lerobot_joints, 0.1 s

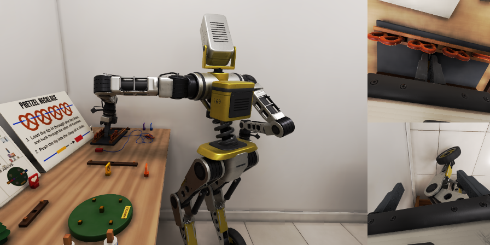R joints -57 0 19 135 15 -80 94, 80 -302 661, 0 -2 -100, -96 30 0, 110. L joints 92 68 -113 90 81 -67 -100, 456 442 806, 10 14 -99, 82 -58 0, 7. Torso joints 363. Base. Camera -709 678 1208, 80 -53 -27, -54 -84 4
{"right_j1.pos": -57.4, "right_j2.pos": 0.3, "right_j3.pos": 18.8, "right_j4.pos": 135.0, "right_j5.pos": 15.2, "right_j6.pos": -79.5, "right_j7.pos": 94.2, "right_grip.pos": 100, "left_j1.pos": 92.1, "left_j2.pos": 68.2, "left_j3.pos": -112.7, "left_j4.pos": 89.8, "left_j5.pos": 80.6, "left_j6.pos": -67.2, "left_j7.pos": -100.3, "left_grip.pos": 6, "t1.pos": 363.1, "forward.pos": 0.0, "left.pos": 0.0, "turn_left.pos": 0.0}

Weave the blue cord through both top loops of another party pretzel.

{"right_j1.pos": -57.4, "right_j2.pos": 0.3, "right_j3.pos": 18.8, "right_j4.pos": 135.0, "right_j5.pos": 15.2, "right_j6.pos": -79.5, "right_j7.pos": 94.2, "right_grip.pos": 100, "left_j1.pos": 92.1, "left_j2.pos": 68.2, "left_j3.pos": -112.7, "left_j4.pos": 89.7, "left_j5.pos": 80.7, "left_j6.pos": -67.2, "left_j7.pos": -100.5, "left_grip.pos": 16, "t1.pos": 363.1, "forward.pos": 0.1, "left.pos": -0.1, "turn_left.pos": 0.0}
